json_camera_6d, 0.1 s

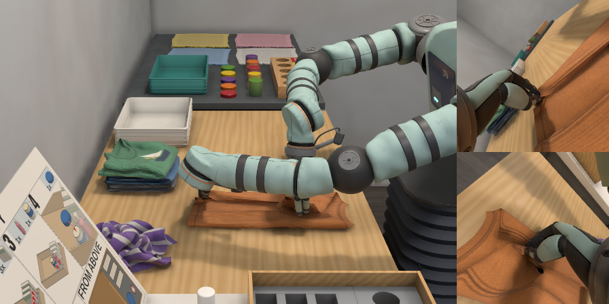R 161 120 1320, 9 70 71, -20 71 -67, 0, tips 15 39 102, 19 47 106, 6 44 104. L -53 96 1392, -7 74 67, 0 67 -74, 0, tips 15 -39 102, 18 -49 106, 4 -42 103. Base. Camera 662, 0 -92 -40
{"right": {"position": [0.161, 0.120, 1.320], "rotation": [0.975, 0.087, -0.204, -0.204, 0.712, -0.671], "gripper": 0.000, "thumb": [0.015, 0.039, 0.102], "index": [0.019, 0.047, 0.106], "middle": [0.006, 0.044, 0.104]}, "left": {"position": [-0.053, 0.096, 1.392], "rotation": [0.997, 0.053, 0.047, -0.001, 0.672, -0.740], "gripper": 0.000, "thumb": [0.015, -0.039, 0.102], "index": [0.018, -0.049, 0.106], "middle": [0.004, -0.042, 0.103]}, "base": [0.000, 0.000, 0.000]}

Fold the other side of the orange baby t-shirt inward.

{"right": {"position": [0.160, 0.122, 1.317], "rotation": [0.975, 0.094, -0.202, -0.213, 0.653, -0.726], "gripper": 0.000, "thumb": [0.015, 0.050, 0.097], "index": [0.017, 0.034, 0.101], "middle": [0.004, 0.040, 0.102]}, "left": {"position": [-0.052, 0.097, 1.388], "rotation": [0.998, 0.055, 0.043, -0.001, 0.627, -0.779], "gripper": 0.000, "thumb": [0.015, -0.051, 0.096], "index": [0.017, -0.035, 0.100], "middle": [0.004, -0.042, 0.102]}, "base": [0.000, 0.000, 0.000]}
